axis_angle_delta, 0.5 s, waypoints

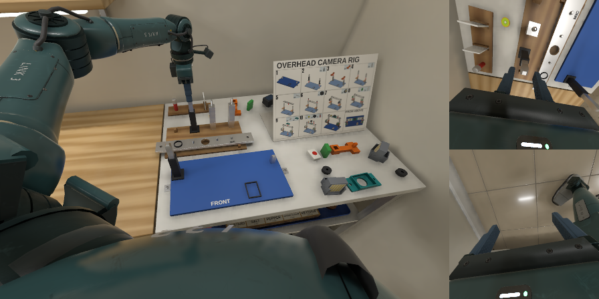R 137 -355 429, 0 -1 -100, -66 76 -1, 110. L 575 408 959, 0 0 -100, -82 -57 0, 38. Base. Head 26 49. Camera 100 34 1327, 60 29 -75, 44 -90 0

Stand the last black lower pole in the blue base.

right position: 0.0 0.0 0.0; rotation: 0.40 0.27 -0.88 0.1
left position: 0.0 0.0 -5.0; rotation: 0.60 -0.44 -0.67 0.3
base: 0.0 0.0 0.0
